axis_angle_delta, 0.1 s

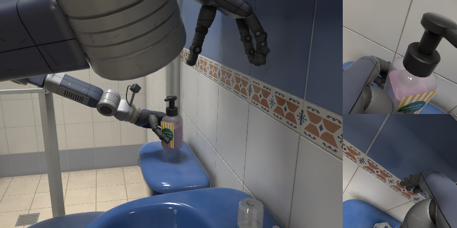R 544 -59 1120, 0 0 -100, 100 0 0, 96, tips 15 -12 123, 21 106 124, 4 106 125, -13 107 122, -28 104 102. L 547 397 800, 55 -57 -62, -73 -69 -2, 51, tips 15 -13 124, 21 -79 125, 4 -80 125, -13 -79 122, -28 -75 109. Camera 328 -635 1203, 19 94 -29, 98 -20 0

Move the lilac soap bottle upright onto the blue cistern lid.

right position: 0.0 0.0 0.0; rotation: 0.79 -0.61 0.04 0.1
left position: 0.0 1.8 -2.1; rotation: -0.07 0.56 0.82 0.7; gripper: 3.6; thumb: 0.2 -3.2 -0.8; index: 0.0 1.9 -0.3; middle: 0.0 1.1 -0.2; ring: 0.0 0.5 -0.1; little: 0.0 0.0 0.0
